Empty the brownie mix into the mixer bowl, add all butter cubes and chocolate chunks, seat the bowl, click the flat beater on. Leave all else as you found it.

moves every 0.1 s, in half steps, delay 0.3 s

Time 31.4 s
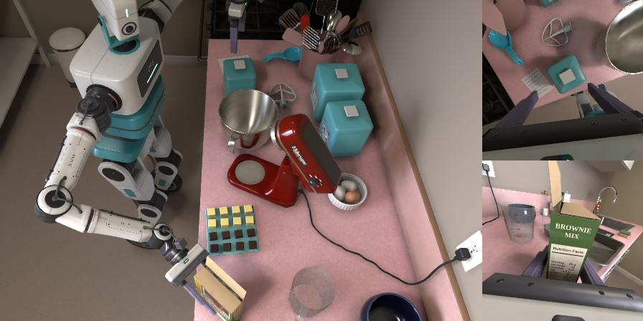C555 R495781314572528436434499425062e381726363 L501737551500600500479500402128e464696611

R500500500500500500481
hold
hold
hold
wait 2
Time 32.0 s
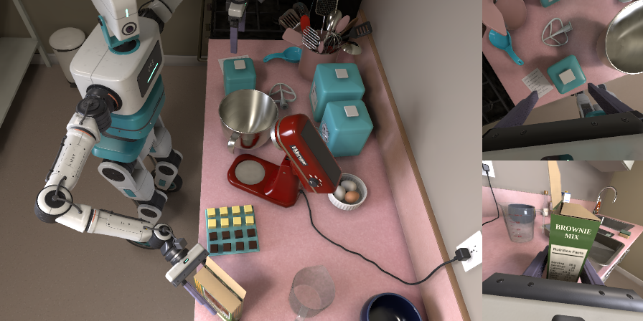C555 R495781314572528436434499425050e381726363 L501737551500600500479500402128e464696611

R500488503
R501466506497498500500
R504434515491494506500
R504414532485490511500
R508404547480484515500
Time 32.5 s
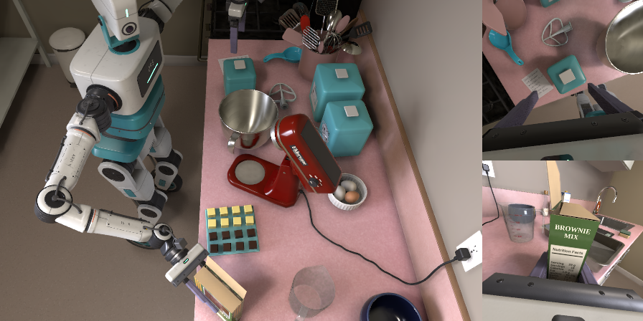C555 R495780314572528436434499425046e380726363 L501737551500600500479500402128e464696611

R506406556476482517500e470502508
R506406563474482519500e474504509
R506410571474482519500e485504507
R507414576473480517500e492502501
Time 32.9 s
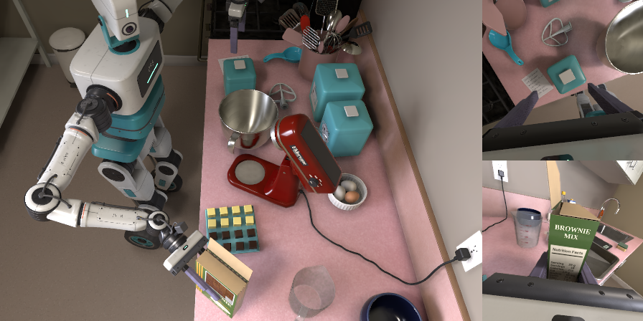C555 R496764320574528439440487421046e374725364 L501736551500600500479500402128e464695611

R505422580473480520500
R504428584473482520500
R505430590474482519500
R504438594474480519500
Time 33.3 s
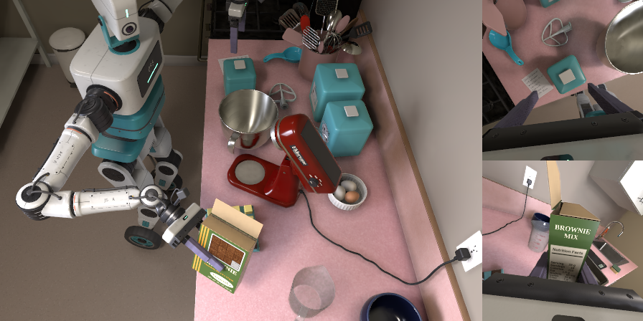C555 R497745335578528444455464418046e370726365 L501736551500600500479500402128e464696611

R505444597474480519500
R505452600474482519500
R506458602474482519500
R506466605474482519500
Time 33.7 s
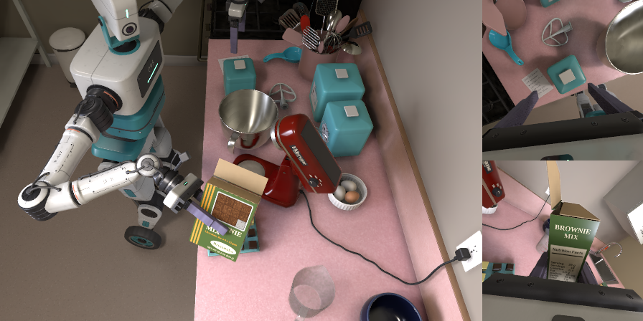C555 R498731354581530450473444422046e373725364 L501737551500600500479500402128e464696611

R506472608474482519500e577462499
R508480609474482519500e582456502
R508486609474482519500e588448511
R511498611476482520500
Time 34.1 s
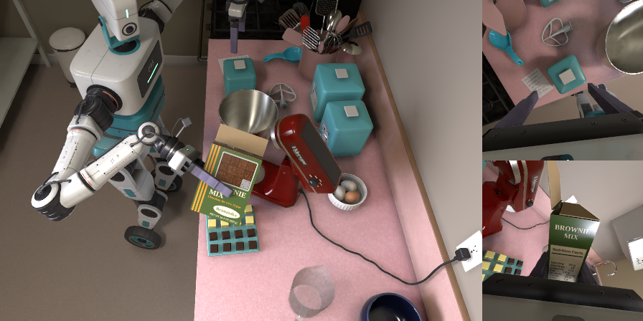C555 R499722377583533456493427432046e386720362 L501737551500600500479500402128e464696611

R514506611476482520500
R516516608476480520500
R518522606474480519500
R520530603474482519500e596458559
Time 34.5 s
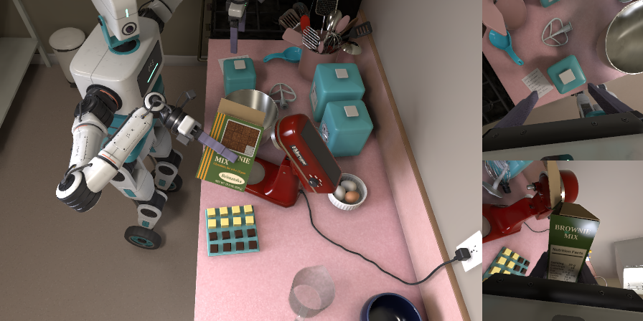C555 R501720401584538460512416446046e405709365 L501736551500600500479500402128e464695611

R524538601474482519500e592464568
R526546597474482519500e586474572
R528554591476480520500
R527552579477482518500
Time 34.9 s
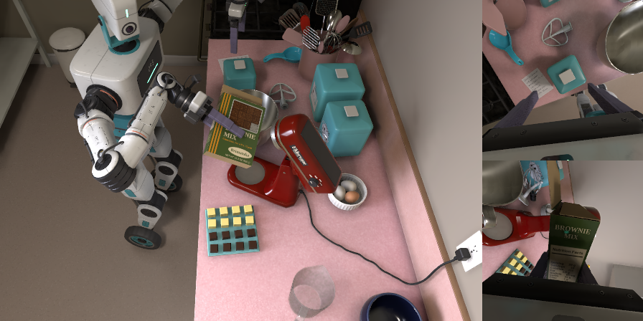C555 R505725424583543465532412466046e427700376 L501737551500600500479500402128e464695611

R523544561482486514500
R514528539489490509500
R506510516
hold
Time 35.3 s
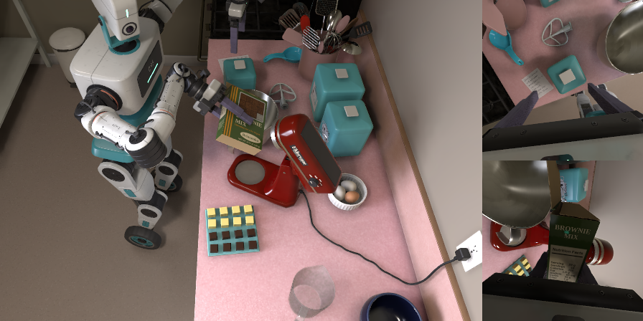C555 R511736443581549467548413487046e445697391 L501737551500600500479500402128e464696611

hold
R497498500498500499500
hold
hold
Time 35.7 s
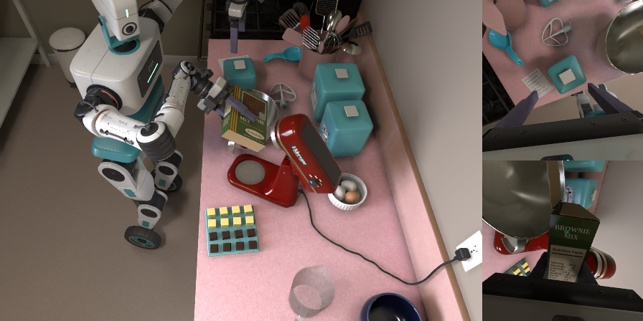C555 R513740448580551468552415493046e449698396 L501737551500600500479500402128e464696611

hold
hold
R500496500
hold
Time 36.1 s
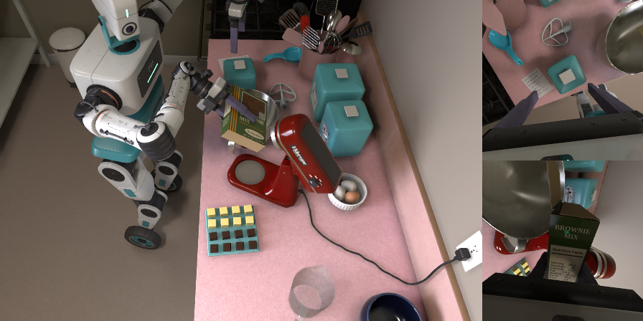C555 R513740448580551468551414493046e449698396 L501737551500600500479500402128e464696611

hold
R499492504490500500500
R500486507480500500500
R499480512470500501500e512458545
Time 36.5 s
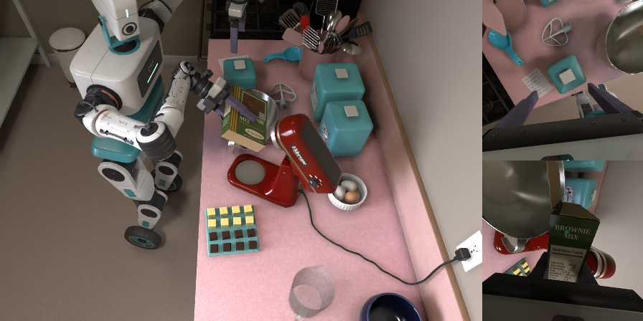C555 R513740448580551468551415493046e449698396 L501737551500600500479500402128e464696611

R499478512464500502500e506440561
R501474513462500502500e503436568
R500476514463500503500e499442570
R500476517463500503500e496446574
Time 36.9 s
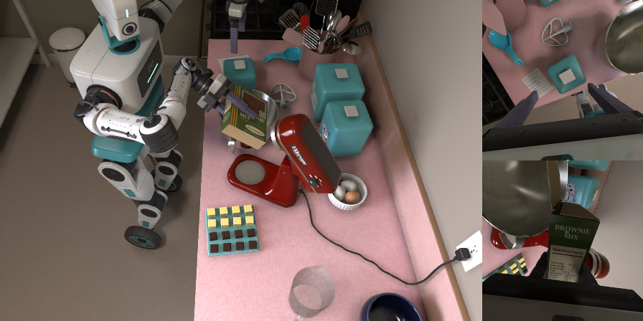C555 R513738450580547462552415504046e451693402 L501737551500600500479500402128e464696611

R500478517462500502500e493452579
R500480520462500502500e492460580
R501482523463500503500e498476575
R501484526464500502500e504490570
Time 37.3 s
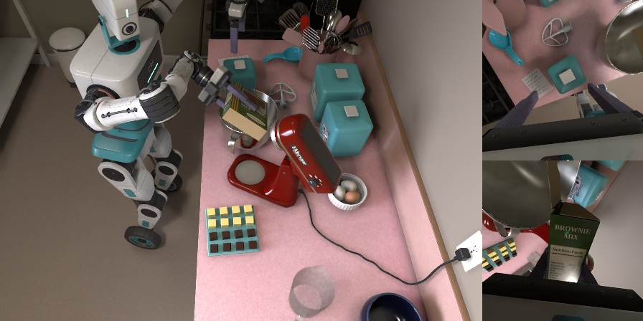C555 R513733453579537450554420527046e451681417 L501737551500600500479500402128e464695611

R501488526464500502500e506498568
R502488528464500502500
R500488527464500502500
R501492523470500501500
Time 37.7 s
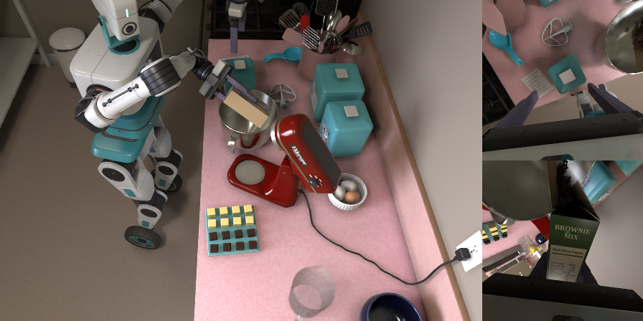C555 R514730457578523442556432548046e450675434 L501736551500600500479500402128e464695611

R500494517479500502500
R501498508489498502500
R500500503
R500502500500500500500
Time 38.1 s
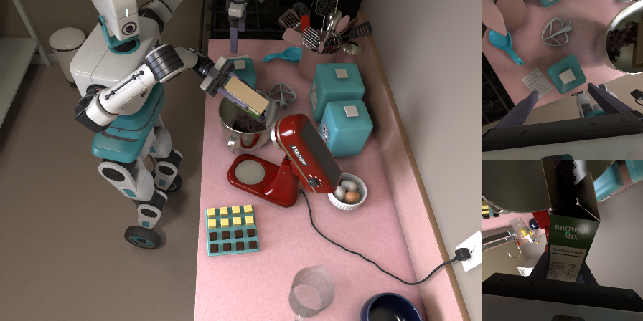C555 R514727463578508437557447563045e451676447 L501737552500600500479500402128e464695611

hold
hold
hold
hold
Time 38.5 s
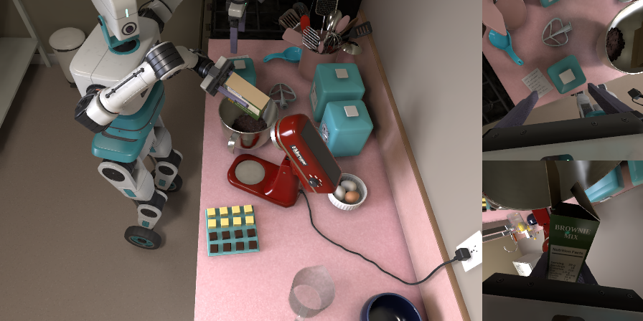C555 R514727464578506437557451566045e451676449 L501737551500600500479500402128e464695611

hold
hold
R499426487
R499370477e436426452
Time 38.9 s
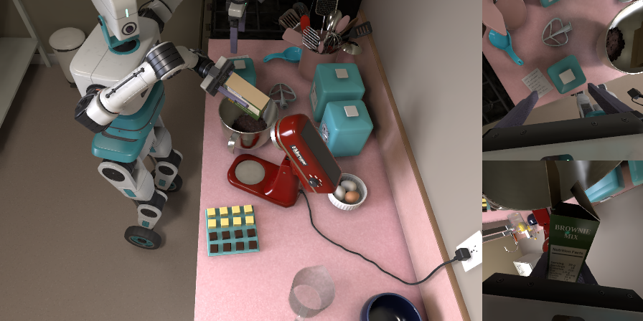C555 R514727464578506437557451566045e451676449 L501737551500600500479500402128e464695611

R497452490e467464491 L498498499
R500582514e532540538
R505556513e532534518
R503432490e473468469
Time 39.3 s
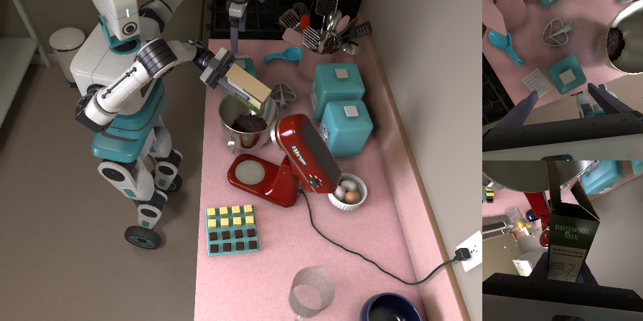C555 R514713462578506437557451566045e444668443 L501737551500600500479500402128e464696611

R493432485e465460477
R494552508e515520528
R505614523e553562543
R507572515e538546522
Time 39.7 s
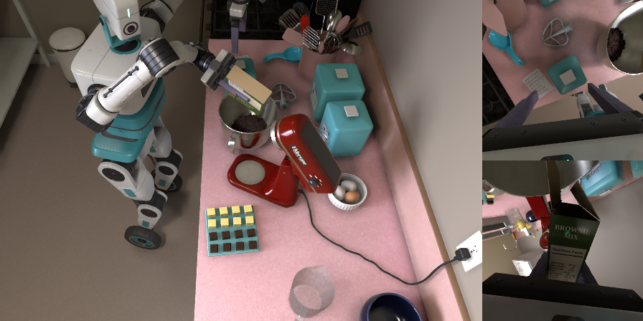C555 R515715462578506437557451566045e445669444 L502737552500600500479500402128e464695611

R499518502
hold
hold
hold
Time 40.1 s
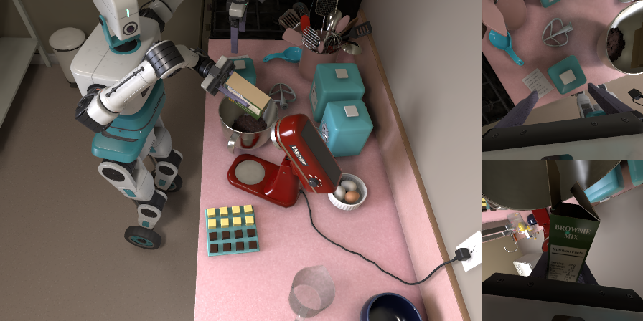C555 R515727465578506437557451566045e451676449 L502737552500600500479500402128e464695611

hold
R499502492510500500500e490488493
R499504484520500500500e484478484
R499508477528500498500e482474470
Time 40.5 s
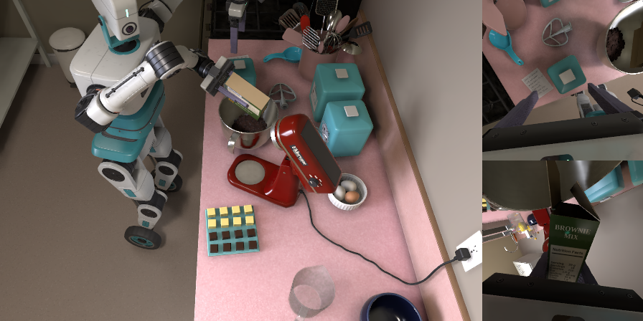C555 R514727464578506437557451566045e451676449 L501737552500600500479500402128e464696611

R497510473534500497500e478470462
R497512470538500498500e479476450
R497512473538500498500
R499514474538500498500
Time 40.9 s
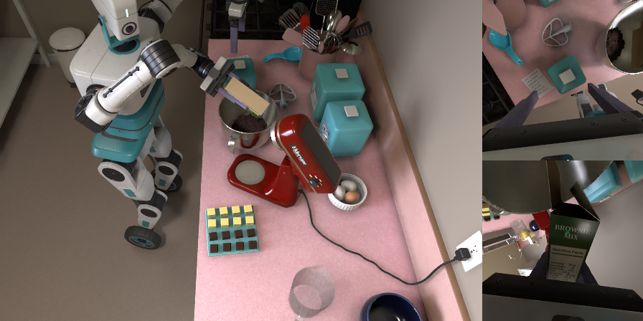C555 R514728461578513439556442559045e448672446 L501736551500600500479500402128e464695611

R499516474538500498500
R498518479537500497500
R498518482537500497500
R499522484537502497500
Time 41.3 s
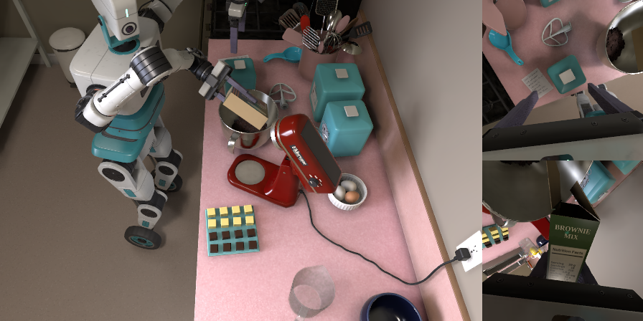C555 R513731456578529445555427540045e445669433 L501737551500600500479500402128e464696611

R499524484538502498500
R499524484538500498500e492530425
R500526480538500495500
R498534464534506490500
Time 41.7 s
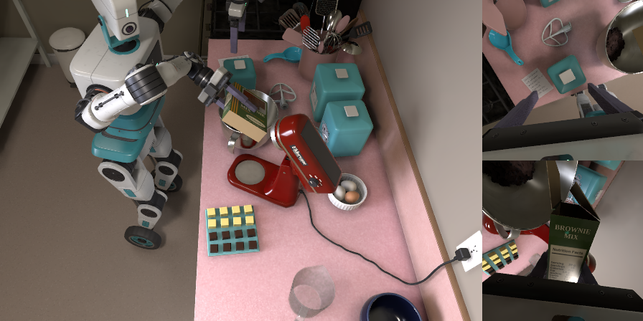C555 R513735451579541455553417518045e443671418 L501736551500600500479500402128e464696611

R496540448530510485500
R494538429527514483500
R493534414526518481500
R491530405526520481500e456546427
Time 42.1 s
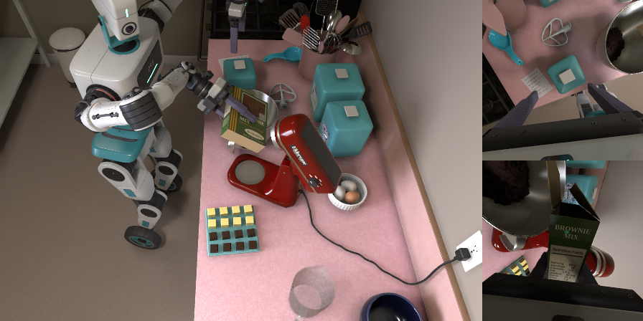C555 R513741446580549466550413493045e441678402 L501736551500600500479500402128e464695611

R490528404525520479500e448548428
R489524406525520479500e440556425
R487522405526520481500e431576424
R488520403524520480500e422586430
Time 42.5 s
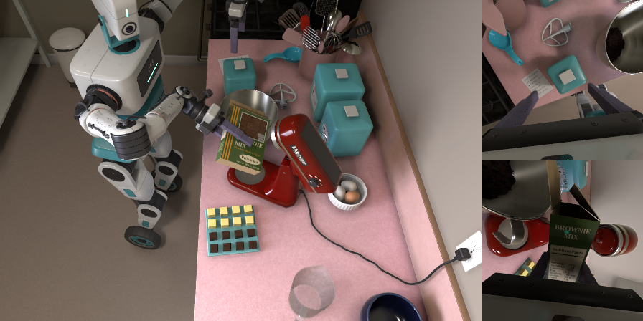C555 R511749428583544465535411469045e434689386 L501737551500600500479500402128e464696611

R488520403525520479500e411586439
R487520402525520479500e408576456
R487518402525520479500e407558468
R487518402524518480500e411542480
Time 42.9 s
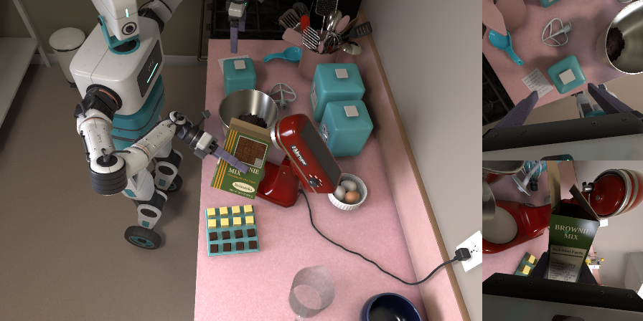C555 R509754407584539461515416449045e419704370 L501736551500600500479500402128e464695611

R487518402524518480500
R488518403525520479500
R487518402527520480500
R485518404527520480500
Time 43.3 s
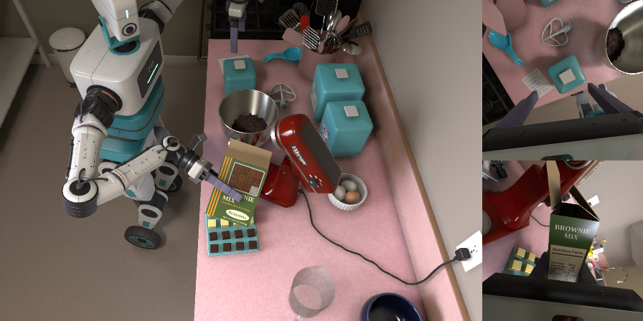C555 R506758386583533456494426432045e399718363 L501736551500600500479500402128e464696611

R485518404525520479500
R485518404525518479500
R487518402524518480500
R484520402524520480500
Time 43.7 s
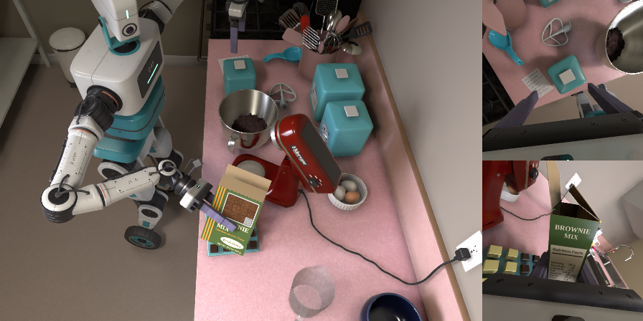C555 R503762365581530450473444422045e385724362 L501736551500600500479500402128e464696611

R485520404527520480500
R485522404527520480500
R484522405524520480500
R484524410524518480500
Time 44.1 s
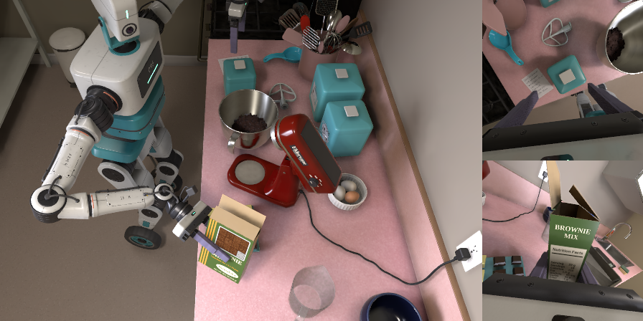C555 R500767343578527444454465419045e377727363 L501736551500600500479500402128e464696611

R485526418523516482500
R489530443517512487500
R495532469509508491500
R498534486
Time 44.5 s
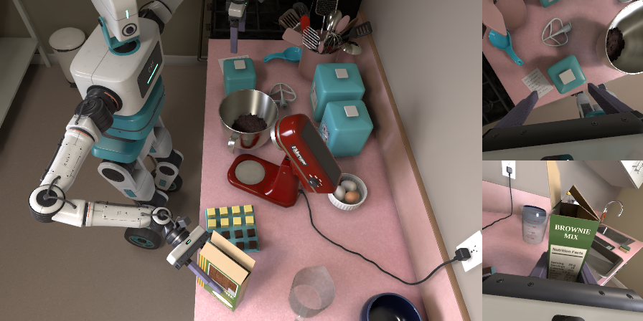C555 R497772322574527438439489422045e376727363 L501736551500600500479500402128e464696611

R498530496
R500516500
R500504500502500501500
hold
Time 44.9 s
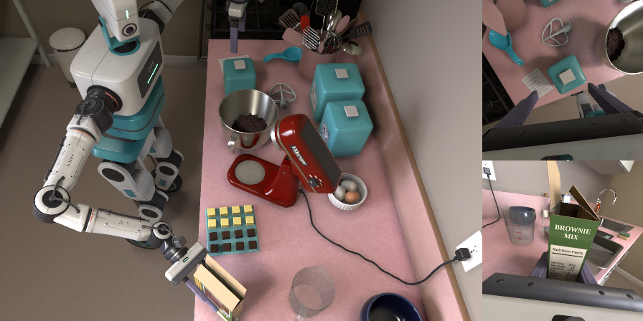C555 R495779314572527436434500425045e380727363 L501736551500600500479500402128e464696611

R500502500
R500502500500500500535
hold
hold
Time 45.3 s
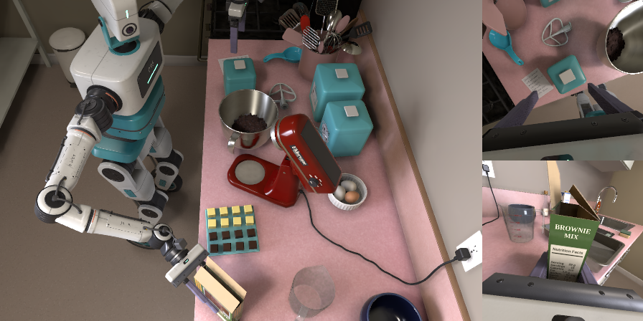C555 R495781314572528436434500425045e380727363 L501736551500600500479500402128e464696611

hold
hold
hold
R498496503500500500520
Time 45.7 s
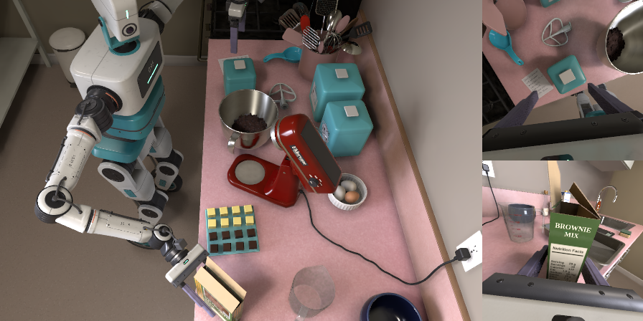C555 R495781314572528436434500425081e380727363 L501736551500600500479500402128e464696611

R484486516
R463472530e451498507
R447456546
R435446557
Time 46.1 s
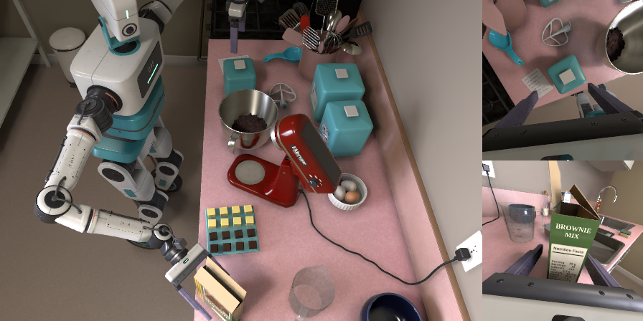C555 R495780314572528436434500425100e380727363 L501736551500600500479500402128e464696611

R431442562
R433444560500500500477
R443456555508504503500
R458470551517510507500
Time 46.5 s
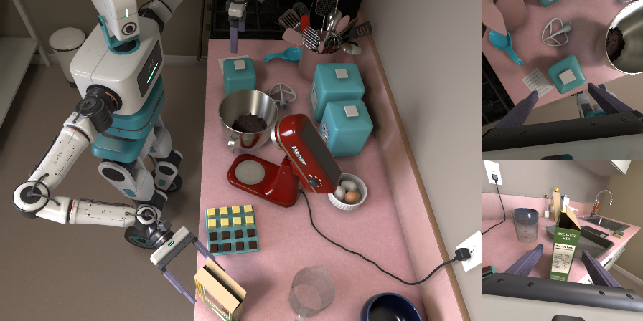C555 R482770325572528436434500425100e365727366 L501737551500600500479500402128e464695611

R481492543523514512500
R500512537528516515500
R514524532530516517500
R518526530531516515500
